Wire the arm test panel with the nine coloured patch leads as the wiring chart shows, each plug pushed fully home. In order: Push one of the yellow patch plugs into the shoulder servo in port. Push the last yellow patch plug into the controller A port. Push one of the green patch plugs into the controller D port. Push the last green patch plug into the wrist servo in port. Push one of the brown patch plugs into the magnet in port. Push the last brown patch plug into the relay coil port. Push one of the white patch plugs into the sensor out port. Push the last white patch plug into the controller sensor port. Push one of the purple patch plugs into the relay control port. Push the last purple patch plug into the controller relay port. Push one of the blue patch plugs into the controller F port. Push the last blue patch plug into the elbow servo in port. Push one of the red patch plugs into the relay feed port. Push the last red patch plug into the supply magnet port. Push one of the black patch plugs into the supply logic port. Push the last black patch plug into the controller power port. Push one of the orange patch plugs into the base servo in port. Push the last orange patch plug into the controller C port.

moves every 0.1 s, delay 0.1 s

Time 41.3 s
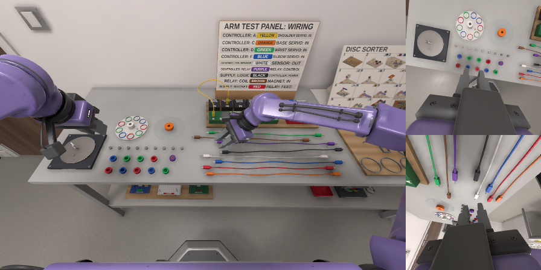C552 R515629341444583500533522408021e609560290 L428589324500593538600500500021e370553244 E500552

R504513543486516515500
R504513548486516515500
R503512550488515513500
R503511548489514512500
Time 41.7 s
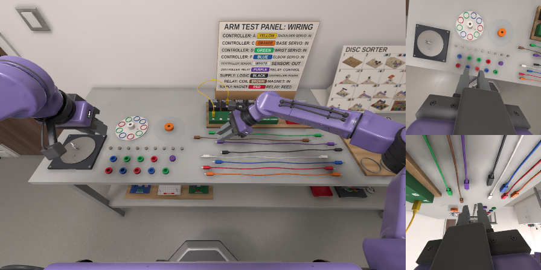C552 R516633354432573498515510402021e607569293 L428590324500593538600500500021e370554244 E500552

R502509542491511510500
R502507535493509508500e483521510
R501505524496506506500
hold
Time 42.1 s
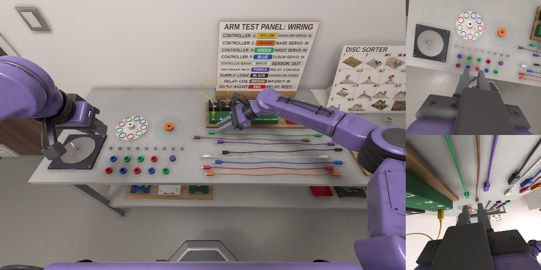C552 R517636366425566499503501400021e601575297 L428590324500593538600500500021e370554244 E500552

hold
hold
hold
hold
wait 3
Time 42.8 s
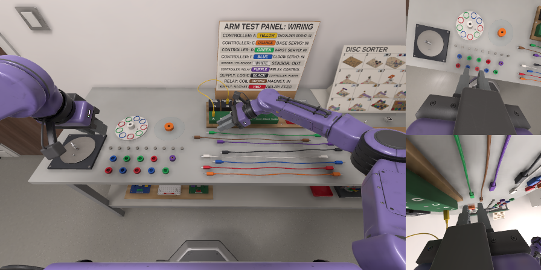C552 R517636368423564500500500400021e599578298 L428590324500593538600500500021e370553244 E500552

R493504501500501500500
R486509502
R482515502499502499500
R482519501
R488520501500502499500
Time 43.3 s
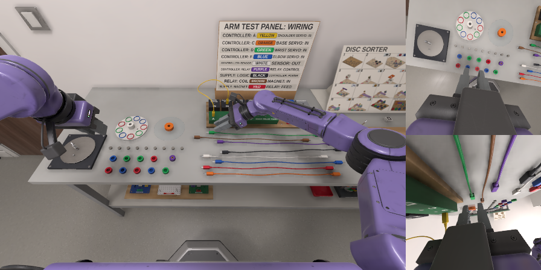C552 R514639369423564501499500400021e597579299 L428590324500593538600500500021e370553244 E500552

R492519500
R497516500
R499512500
R500508500
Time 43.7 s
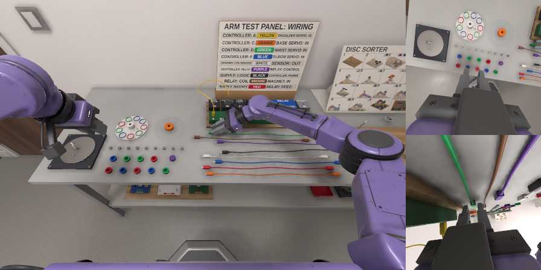C552 R511644369424565502498500400021e595581300 L428590324500593538600500500021e370553244 E500552

hold
R500502500
R500500500500500500479
R500500500
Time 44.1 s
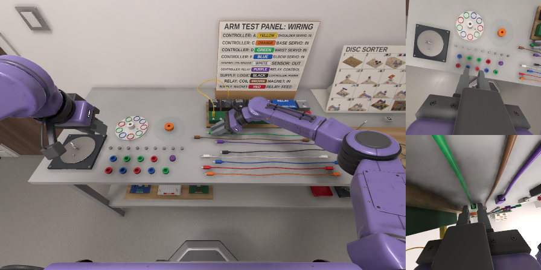C552 R511646369424565502498500400020e594582300 L428590324500593538600500500021e370553244 E500552

hold
hold
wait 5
R501486499
R502470498501499499500
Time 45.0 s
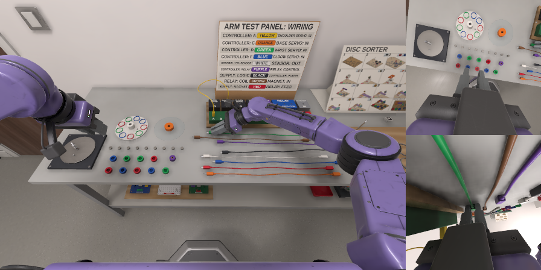C552 R511646369424565502498500400011e594582301 L428590324500593538600500500021e370553244 E500552

R504451494504496496500e513471496
R507439489507492493500e516461492
R511435485510489489500e517458490
R514436483512486487500
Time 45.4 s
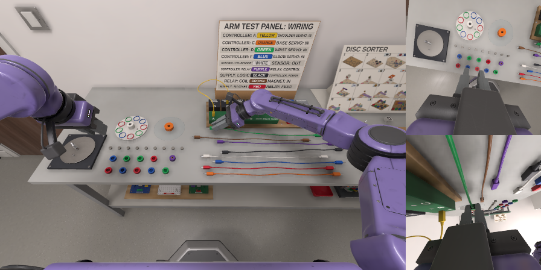C552 R512635368426567502500503400011e597575299 L428590324500593537600500500021e370553244 E500552

R516444482514485485500
R518452483515484484500
R519461486515484483500
R520468489515483483500
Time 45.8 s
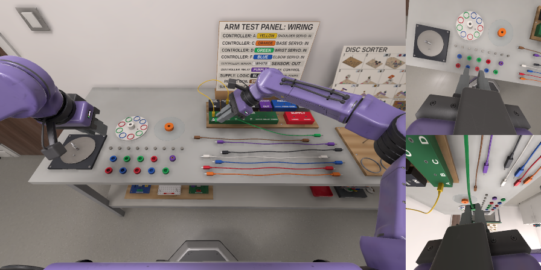C552 R516617363435576502516516403011e602563296 L428590324500593537600500500021e370554244 E500552

R521478493515483483500
R522486497515483483500
R523493501516484483500e503490494
R524498505516484484500
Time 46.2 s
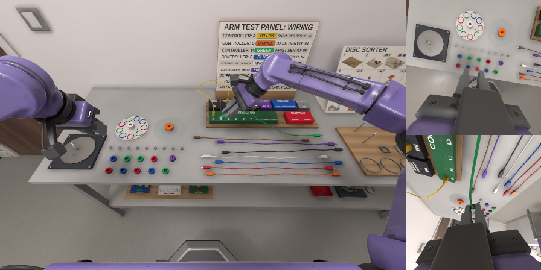C552 R522609360449586505536527410011e603555293 L428590324500593538600500500021e370554244 E500552

R524502506516484484500
R523504507515484484500
R522505507515484483500
R520506508515484483500
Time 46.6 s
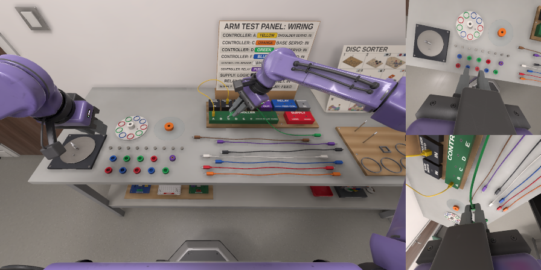C552 R529609362462592512554533423011e605552291 L428590324500593538600500500021e370553244 E500552

R518507509516484483500
R516508510516484484500
R513509510516484484500
R511510511515484484500e500502501
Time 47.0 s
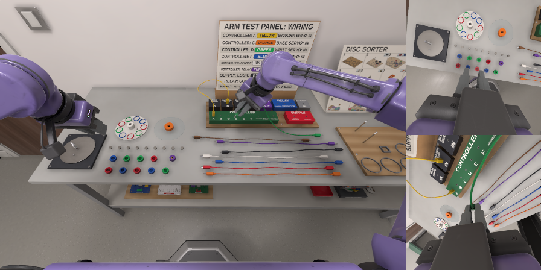C552 R535611364475594522572533439011e605551290 L428590324500593538600500500021e370553244 E500552

R508510512515484484500e499503502
R506510514516484484500e498504503
R505511515516484484500e497504504
R503512516516484483500
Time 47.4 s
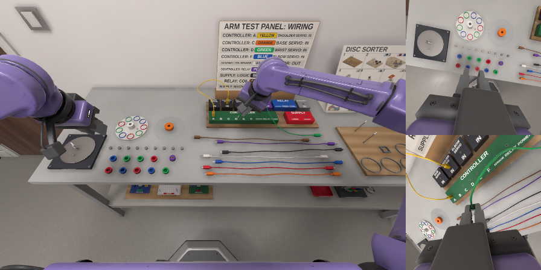C552 R538614368486593534586529457011e605552291 L428590324500593538600500500021e370553244 E500552

R502513517516484484500
R501515518516484484500
R500517520516484484500
R500519522515484484500
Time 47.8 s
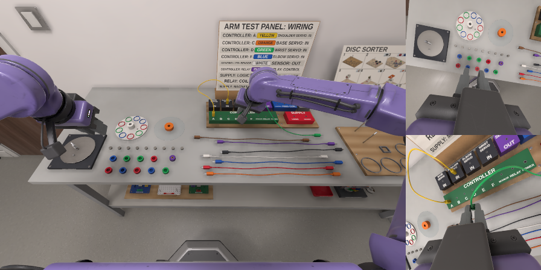C552 R539618373494588547595519476011e603553292 L428590324500593538600500500021e370553244 E500552

R499521524514486485500
R499522526513487487500
R499523526510490491500e490517511
R500521524507493494500
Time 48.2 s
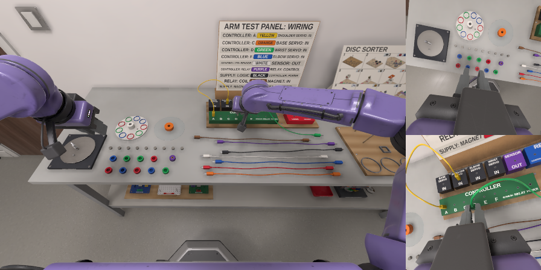C552 R539624380499581559600505494011e600555295 L428590324500593538600500500021e370553244 E500552

R500516517
hold
hold
hold
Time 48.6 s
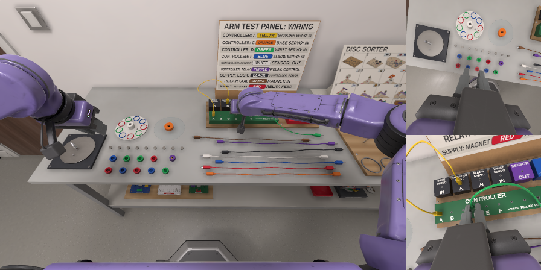C552 R538629386500577564600500500011e597559298 L428590324500593537600500500021e370553244 E500552

hold
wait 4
R500501500
R500503501
R500505501
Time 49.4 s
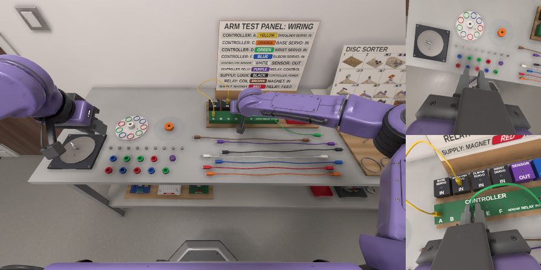C552 R538629386500577564600500500011e597559298 L428589324500593538600500500021e370553244 E500552

R500506501
R500506500
R500506500
R500506500
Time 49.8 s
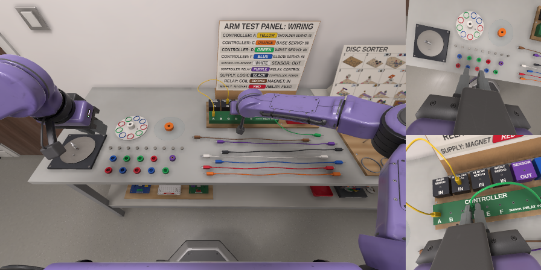C552 R538631386500577564600500500011e597560298 L428590324500593538600500500021e370553244 E500552

R500507500
R500507500
R500509500
R500510500
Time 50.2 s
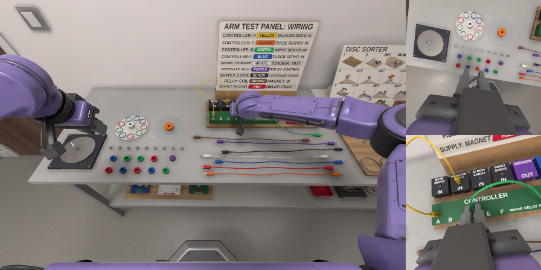C551 R538632387500576565600500500011e597561299 L428589324500593538600500500021e370553244 E500552

R500511500
R500510500
R500512500
R500513500
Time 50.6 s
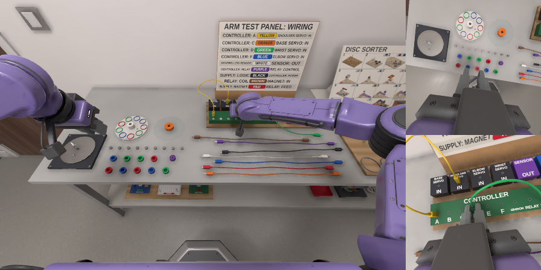C551 R538633387500576565600500500011e597561299 L428589324500593538600500500021e370553245 E500552

R500515500
R500516500498500500500
R501514500
R501516500
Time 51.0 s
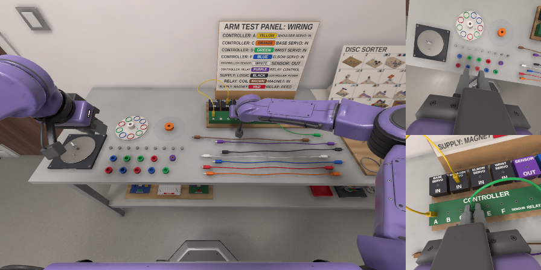C551 R538635387500575566600500500011e596562300 L428589324500593538600500500021e370553245 E500552

R501518500
R500502502499500500500
R500503501498500500500
hold
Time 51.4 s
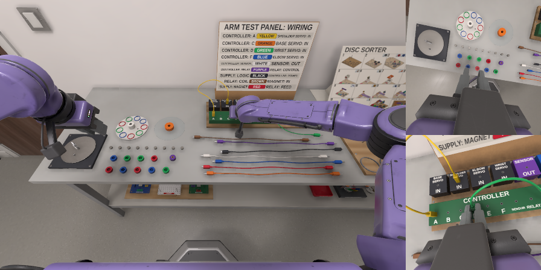C551 R539635388500574567600500500011e596562300 L428589324500593538600500500021e370554245 E500552

hold
R500503501
hold
R500503501498500500510
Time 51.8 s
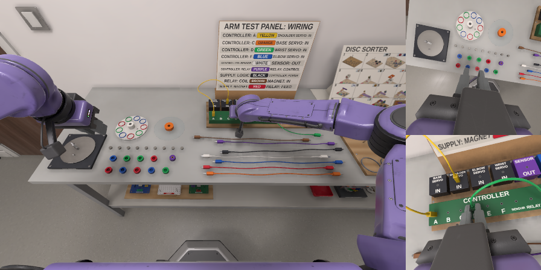C551 R538635387500575566600500499011e596561299 L428589324500593538600500500021e370553245 E500552

R500502500
R500500500
hold
hold
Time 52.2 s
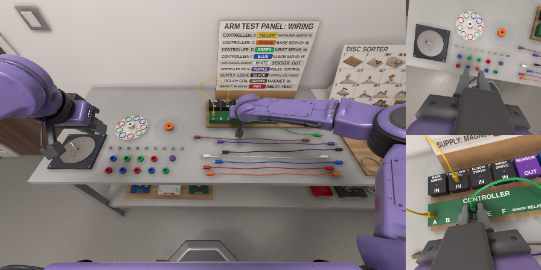C552 R538635386500576565600500499021e596561299 L428589324500593537600500500021e370553244 E500552

hold
R501499500
R501492493
R501481483
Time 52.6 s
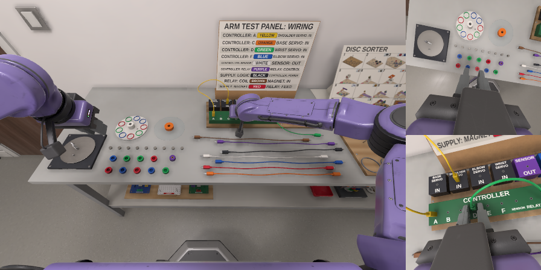C552 R538635386500576564600500499021e596561299 L428589324500593538600500500021e370553244 E500552

R503468469498498499500
R507457458497497497500e527476476
R516459447493493494500e533476469
R524465440489490490500e536479464
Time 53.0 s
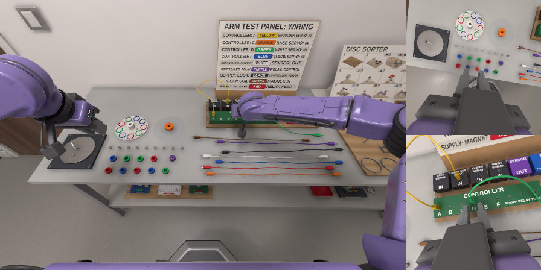C552 R539628380500577564600499501021e601556295 L428590324500593537600500500021e370553244 E500552

R532477438485487487500e535484463
R536487439483486485500e533490464
R538494442482485484500e530495466
R539499446481484484500
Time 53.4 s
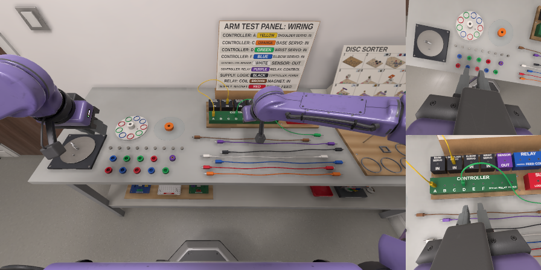C552 R547618362502584555599489513021e611551284 L428589324500593537600500500021e370553244 E500552

R539501451481484484500
R539502455481484484500
R539503460482485484500
R539504464482485484500
